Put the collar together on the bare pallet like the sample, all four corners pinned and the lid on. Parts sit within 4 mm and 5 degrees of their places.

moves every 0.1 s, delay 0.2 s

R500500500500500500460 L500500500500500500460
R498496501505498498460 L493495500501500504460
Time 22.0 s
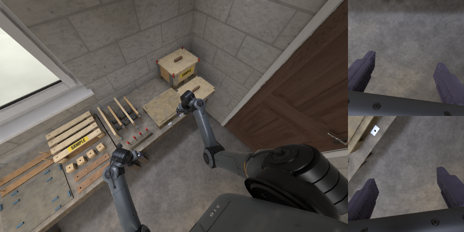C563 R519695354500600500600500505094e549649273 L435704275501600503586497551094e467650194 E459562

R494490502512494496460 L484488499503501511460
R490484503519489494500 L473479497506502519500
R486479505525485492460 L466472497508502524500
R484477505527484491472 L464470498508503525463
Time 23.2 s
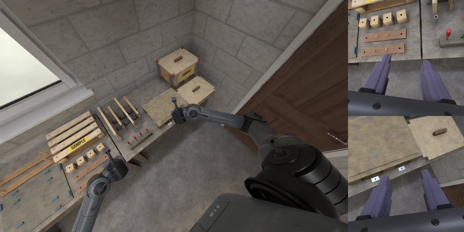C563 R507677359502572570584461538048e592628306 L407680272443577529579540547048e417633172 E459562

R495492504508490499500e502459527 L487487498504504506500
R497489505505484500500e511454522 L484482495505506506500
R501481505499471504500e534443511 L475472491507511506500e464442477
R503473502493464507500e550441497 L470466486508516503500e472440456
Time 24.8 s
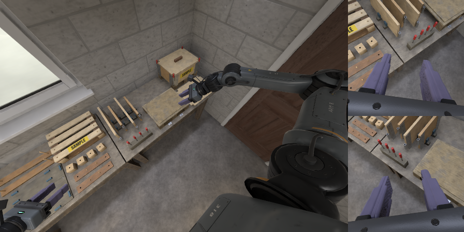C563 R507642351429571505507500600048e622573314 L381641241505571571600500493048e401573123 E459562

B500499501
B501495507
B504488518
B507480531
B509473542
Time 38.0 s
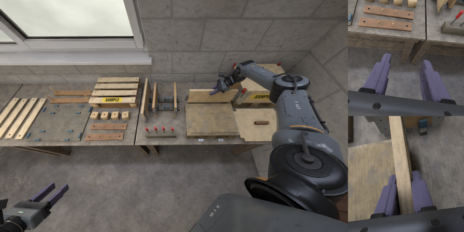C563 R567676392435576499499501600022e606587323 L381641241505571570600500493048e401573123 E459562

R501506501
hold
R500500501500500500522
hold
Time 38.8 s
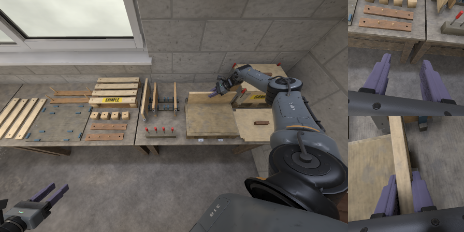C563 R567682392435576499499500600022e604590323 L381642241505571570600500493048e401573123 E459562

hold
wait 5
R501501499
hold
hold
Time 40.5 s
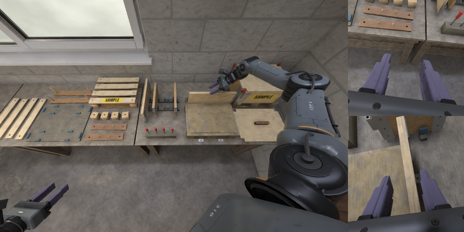C563 R564664390435576500500499600044e614581319 L381641242505571571600500493048e401573123 E459562

R463472474500501502500
R460479472500501502500
R458484471500501502500
R457487470500501502500
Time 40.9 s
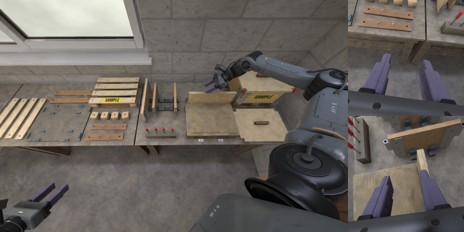C563 R549650380434575501502500600044e623572312 L381641241505571570600500493048e401573123 E459562

R457489470500502502500
R457490470500502503500
R457490470
R458490470500501502500
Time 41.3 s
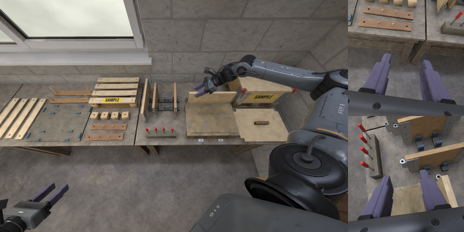C563 R530645366432573503504500600044e626569310 L381641241505571570600500493048e401573123 E459562

R460490472500502502500
R469492478
R478494486500501501500
R489497493
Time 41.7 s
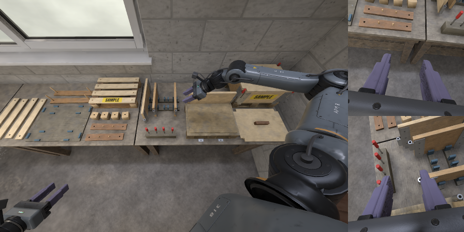C563 R512640353430571505507500600044e624571312 L381641241505571570600500493048e401573123 E459562

hold
hold
hold
hold
hold
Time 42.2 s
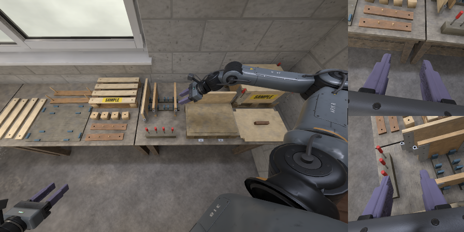C563 R508639351430571506508500600044e622572314 L381641241505571570600500493048e401573123 E459562

B500500496
B500500489
B500499481
B499499474
B499498466
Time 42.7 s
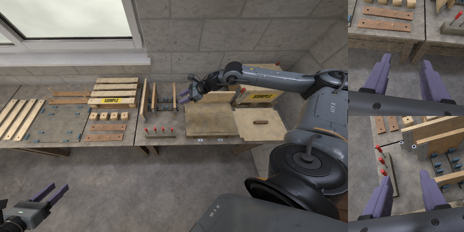C563 R508639351430571505507500600044e622572314 L381641241505571570600500493048e401573123 E459562

B499498459
B498498453
B498498448
B498497442
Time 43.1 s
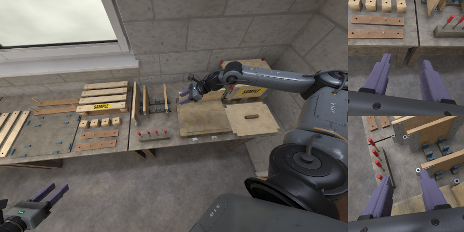C563 R508639351430571506508500600044e622572314 L381641241505571570600500493048e401573123 E459562

B498496436
B498496432
B498496428
B498495424
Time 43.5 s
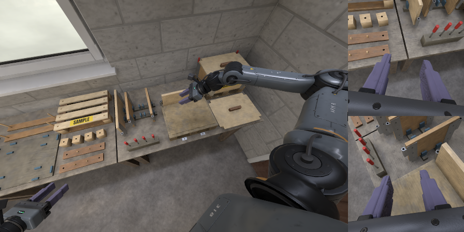C563 R508639351430571506508500600044e622572314 L381641242505571570600500493048e401573123 E459562

B499494422
B499494420
B499494419
B499494419
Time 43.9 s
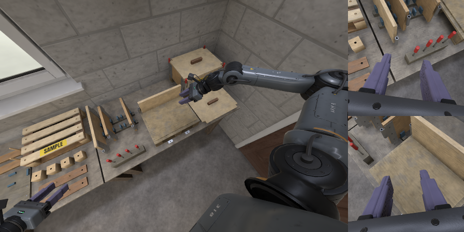C563 R508639351430571506508500600044e626572311 L381641241505571570600500493048e399573128 E459562

B499494419
B500494420
B501494422
B501494424
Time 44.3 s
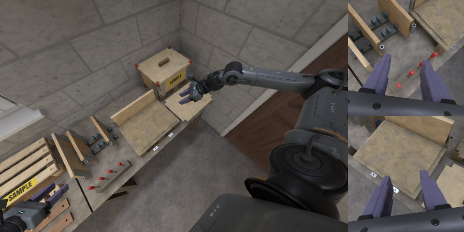C563 R508639351430571506508500600044e622572313 L381641242505571570600500493048e401573123 E459562

B500494427
B500495432
B501495436
B501495440
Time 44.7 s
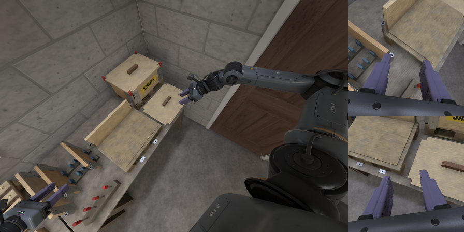C563 R508639351430571506508500600044e622572313 L381641242505571570600500493048e401573123 E459562

B500496446
B500497452
B501497459
B501497466
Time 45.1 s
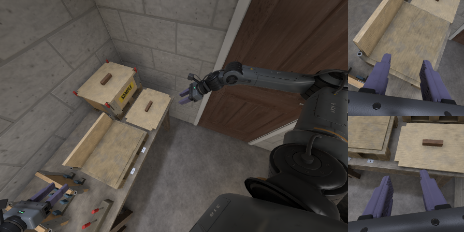C563 R508639351430571506508500600044e622572313 L381642242505571570600500493048e401573123 E459562

B500498473
B500499481
B500499488
hold
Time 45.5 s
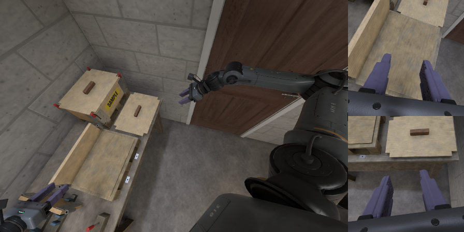C563 R508639351430571506507500600044e622572313 L381642242505571570600500493048e401573123 E459562

hold
hold
hold
hold
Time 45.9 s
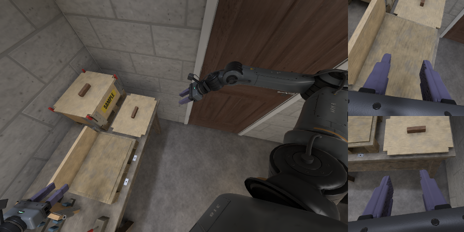C563 R508639351430571505507500600044e622572314 L381641241505571570600500493048e401573123 E459562

hold
R500505500e500505500 L500505500e500505500
R500513500e500513500 L500513500e500513500
R500521499e500520500 L500521500e500520500
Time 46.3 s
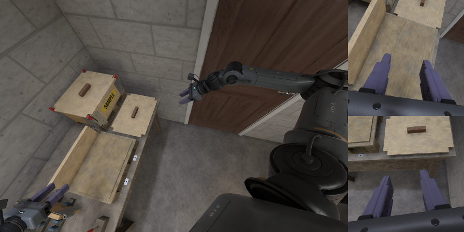C563 R508639351430571506507500600044e622572314 L381641242505571571600500493048e401573123 E459562

R500524500e500522500 L500524500e500522500
R500524500e500522500 L500523500e500522500
R500520500e500521500 L500520500e500521500
R500513500e501517499 L500514500e500518499
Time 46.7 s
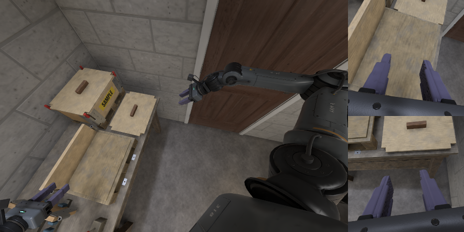C563 R508640351430571505507500600044e622572314 L381643241505571570600500493048e401572124 E459562

hold
R500500501
hold
hold
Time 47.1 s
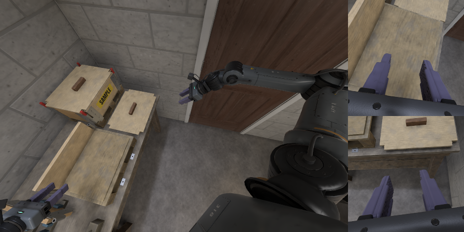C563 R508639351430571506508500600044e622572314 L381641241505571570600500493048e401573123 E459562

hold
E502500
E516500
E540499
E570498
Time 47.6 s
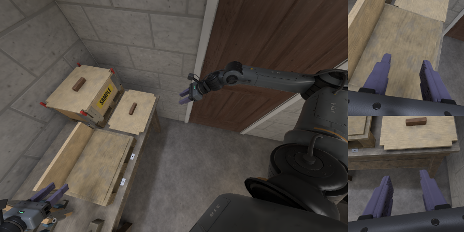C563 R508639351430571506508500600044e622572313 L381641242505571570600500493048e401573123 E459562

E600498
E625498
E645497
E656497
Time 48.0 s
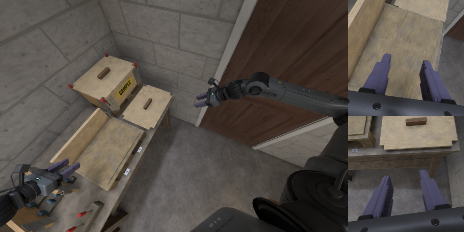C562 R531639347432571519527500596044e636572288 L385641264519571568596500473048e382573145 E471562

E660497
E654497
E640497
E619497
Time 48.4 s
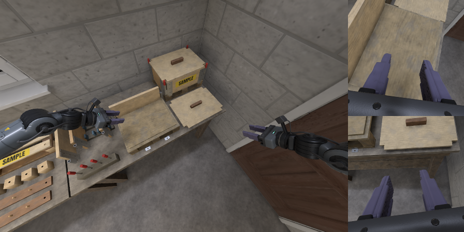C562 R598639297462571559584500555044e638573184 L434642332559571539555500416048e353573244 E512561

E591498
E558499
hold
hold
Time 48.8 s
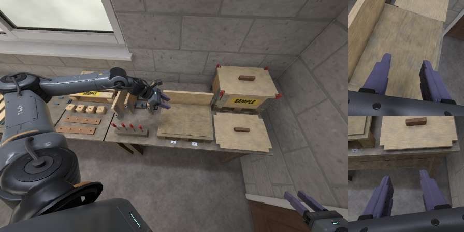C561 R617640235499571571600500502044e591573117 L497642351571571502502500400048e381573320 E544560

hold
hold
hold
hold
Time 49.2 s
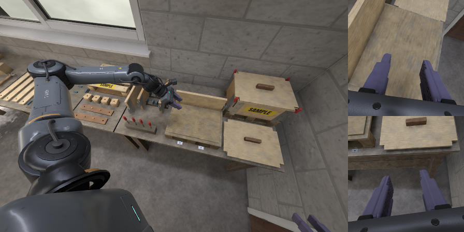C561 R617640222506571570600500492044e579573109 L509642350570571494492500400048e390573331 E550560

L499501501
L492502507500496500500
L483505514500492501500
L473508522499487501500
L465510530499483501500
L461511533499482501500
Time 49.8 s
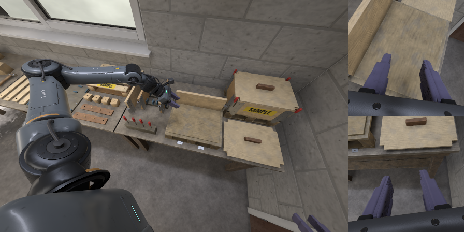C561 R617640222506571570600500492044e579573109 L505643354570571499498500400048e388572330 E550560

L460511533500482501500
L460511533500481501500
L459511534499481501500
L460511533499481501500
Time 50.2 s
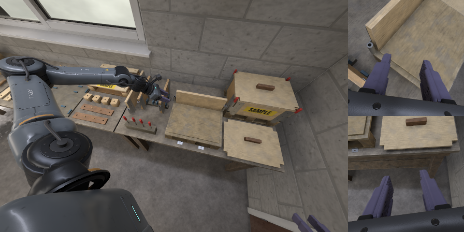C561 R617640222506571570600500492044e579573109 L489648367567572516524499403048e381566324 E550560

L459511534500481501500e493497493
L459512533500482501500
L459511533499481501500
L458512532499481501500
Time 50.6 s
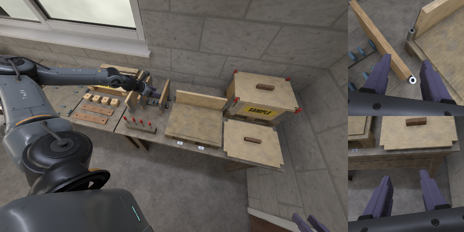C561 R617640222506571570600500492044e579573109 L468653384557574536554498416048e377563320 E550560

L458511533500481501500
L458511532499481502500
L459511532499481502500
L459511532500481501500
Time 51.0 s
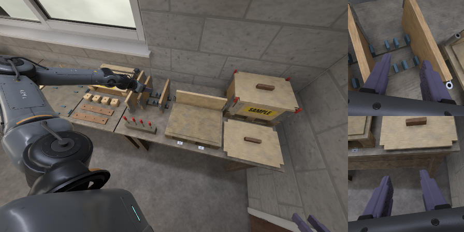C561 R617640222506571570600500492044e579573109 L449659399544575550576498435048e376562319 E550560

L458512531500481501500
L459511530499482501500
L461510529499483501500
L469508523500486501500
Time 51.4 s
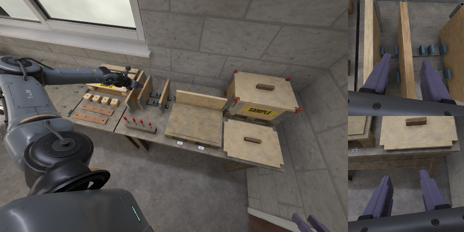C561 R617640222506571570600500492044e579573109 L433663411529576558590499457048e378564321 E550560

L480505515500491501500
L490503507500496501500
hold
hold
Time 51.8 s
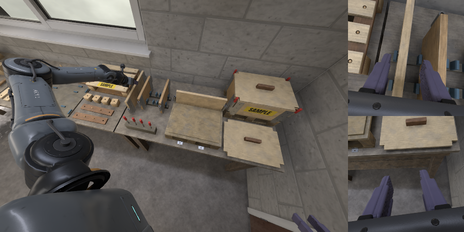C561 R617640222506571570600500492044e579573109 L419667421515577562597500477048e381567324 E550560

hold
L501509503
L501519507
R500500500 L503527510
L502529511500499500460
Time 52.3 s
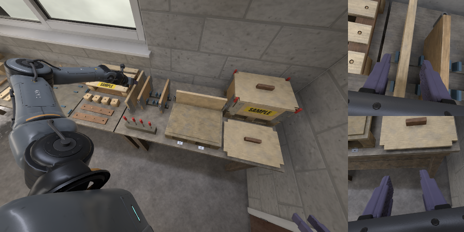C561 R617640222506571570600500492044e579573109 L418668422515577562597500477048e382569325 E550560

L502526510500499500460
L501521507500500501460
L501511504
L500503501500500500460
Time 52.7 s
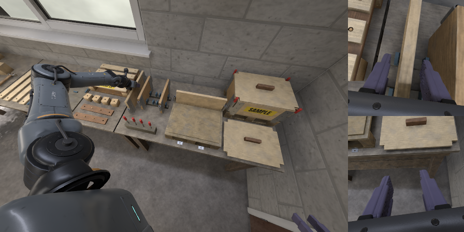C561 R617640223506571570600500492044e579573109 L419680427514577562597500478048e388577330 E550560

L499500500500500500472
hold
hold
hold
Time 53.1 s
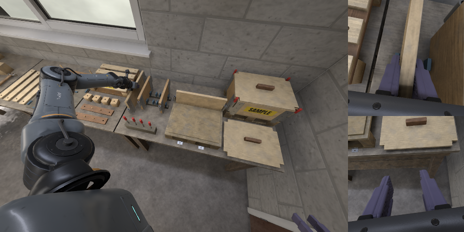C561 R617640223506571570600500492044e579573109 L419683428514577562597500477023e390580331 E550560

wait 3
L499500500
hold
hold
L499490500
L499478500
L499459503
L500446503
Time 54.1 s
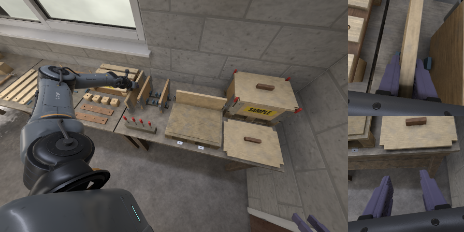C561 R617640222506571570600500492044e579573109 L419683427514578562597501477023e390579330 E550560

L501442502
L503443501e481481486
L505444499501501499500
L507445496501503499500
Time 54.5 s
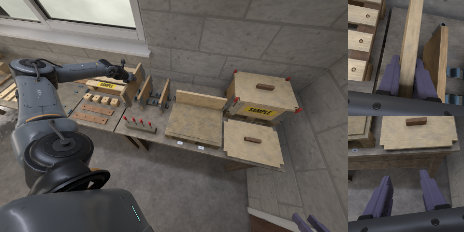C561 R617640222506571570600500492044e579573109 L419660427513578561597501477023e383569326 E550560

L510446493501504499500
L515447490501505499500
L521450485501507499500
L525456480501509499500
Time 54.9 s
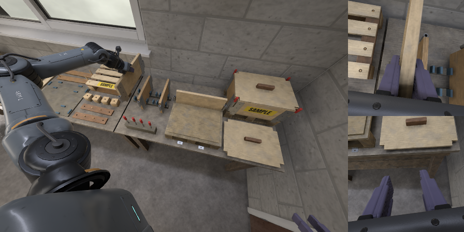C561 R617640222506571570600500492044e579573109 L422641424516578561597501474023e376563320 E550560

L530464474501511499500e491494489
L535472470501513500500e493499492
L539482467501514500500e495499494
L541491465501515499500
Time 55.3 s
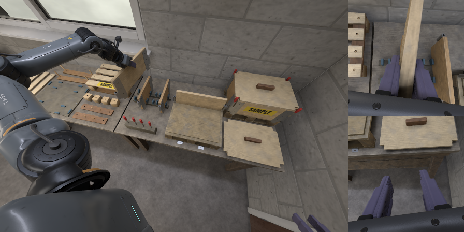C561 R617640222506571570600500492044e579573109 L434622413525578558591500459023e372559315 E550560

L541496463500515499500
L540498463500515499500
L540498463500516499500
L539498463500516500500
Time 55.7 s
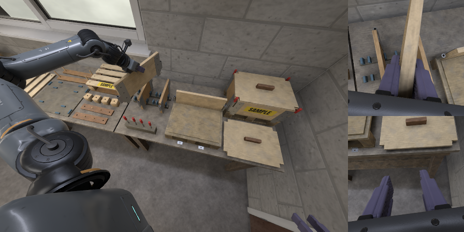C561 R617640222506571570600500492044e579573109 L451620397538577551580500440023e370558312 E550560

L539498463500515500500
L540499463500515500500
L539499463500515500500e507509510
L538500463500514500500
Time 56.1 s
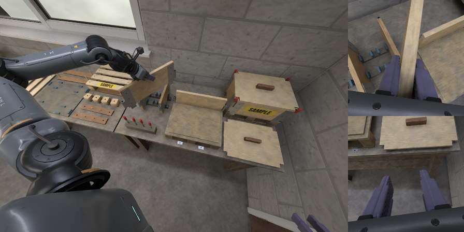C561 R617640222506571570600500492044e579573109 L469620381549577541564500423023e371558314 E550560

L538499463500514499500
L538499462500515500500
L537499463500515500500
L537500463500515500500
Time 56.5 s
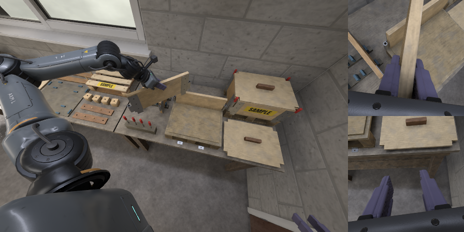C561 R617640222506571570600500492044e579573109 L484621366556577530547500412023e376562319 E550560

L537499463500515499500
L538499462500515499500
L537499463500514500500
L537501462500514500500
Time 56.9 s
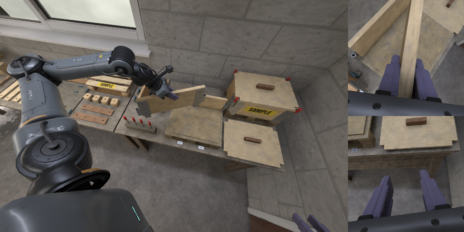C561 R617640222506571570600500492044e579573109 L503622347562577515523500403023e385567328 E550560

L537503463500515499500
L535507463500515499500e538516515
L533515466500513500500e538515513
L531522468499512500500e536517510
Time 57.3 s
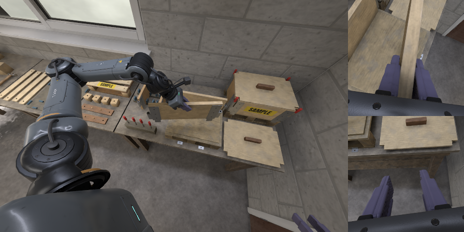C561 R617640222506571570600500492044e579573109 L520624330564577500500500400023e400575337 E550560

L525531473500510500500e529519506
L519538479500508500500
L512544486500505501500
L507544492500503501500
